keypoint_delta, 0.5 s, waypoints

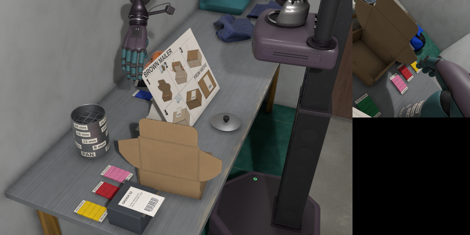R -117 647 1152, 0 100 0, -10 0 -99, 96, tips 15 -27 114, 21 121 115, 4 121 116, -13 121 112, -29 118 91. Base. Camera 956, 0 59 80, 100 1 0

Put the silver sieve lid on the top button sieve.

R672599556452500494550500505t500500500i500500500m500501500r500500500l500500500 B500500500
